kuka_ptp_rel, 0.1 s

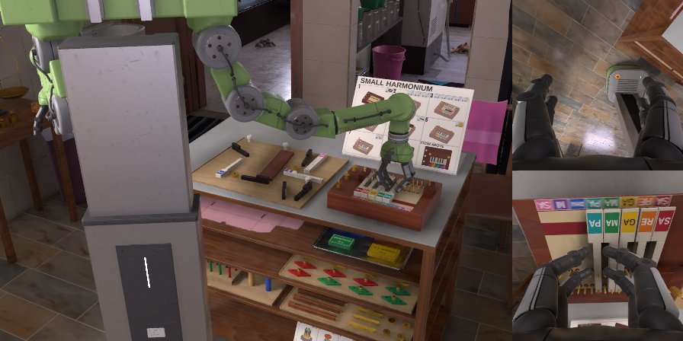R joints 78 21 31 44 140 118 4, 186 -709 869, 0 0 -100, 54 84 0, 17, tips 18 -17 145, 18 16 145, -18 16 146, -18 -17 146. L joints 26 -35 92 60 69 -158 134, 398 348 1011, 0 0 -100, 0 -100 0, 126, tips 18 74 147, 18 -74 147, -18 -74 147, -18 74 147. Torso joints 772. Base. Camera -1350 -281 1715, 89 0 -45, -2 -100 -4

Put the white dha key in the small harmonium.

R: GRIP(22.5)
